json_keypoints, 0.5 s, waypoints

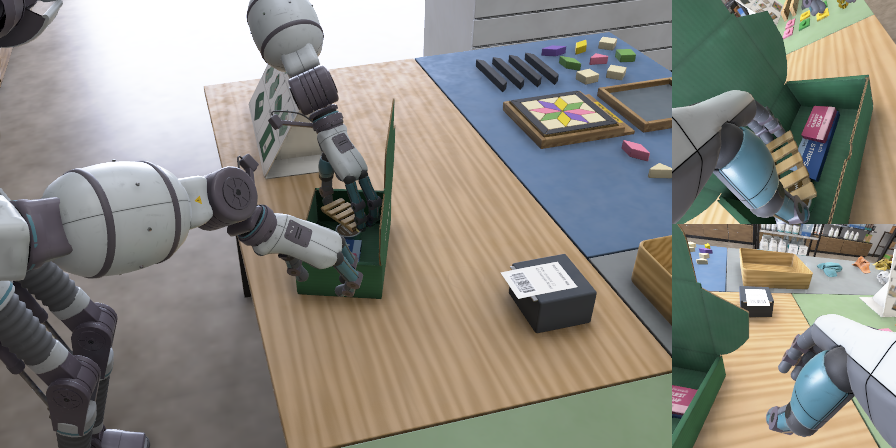R 670 -328 163, 10 35 -93, 96 -29 -1, 51, tips 21 22 153, 30 94 155, 6 93 154. L 712 -22 90, 1 -2 -100, -62 79 -2, 97, tips 22 0 153, 29 -118 155, 5 -118 154. Base. Camera 712 -1281 941, -1 82 -58, 100 -1 -4
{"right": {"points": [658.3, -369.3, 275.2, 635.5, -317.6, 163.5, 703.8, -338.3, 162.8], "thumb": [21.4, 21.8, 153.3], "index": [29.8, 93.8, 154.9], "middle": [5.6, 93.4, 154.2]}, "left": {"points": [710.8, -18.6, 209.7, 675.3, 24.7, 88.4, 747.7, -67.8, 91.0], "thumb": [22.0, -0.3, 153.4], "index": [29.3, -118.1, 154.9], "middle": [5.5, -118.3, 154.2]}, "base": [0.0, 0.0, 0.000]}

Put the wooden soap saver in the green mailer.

{"right": {"points": [656.8, -376.3, 274.4, 636.6, -322.8, 163.3, 703.1, -344.2, 162.9], "thumb": [21.4, 23.2, 153.3], "index": [29.9, 93.3, 154.9], "middle": [5.6, 93.1, 154.2]}, "left": {"points": [715.8, -20.6, 157.1, 685.6, 17.0, 35.8, 748.8, -64.0, 38.5], "thumb": [22.5, -12.1, 154.4], "index": [29.0, -111.7, 155.9], "middle": [5.7, -114.5, 154.3]}, "base": [0.0, -0.2, 0.000]}
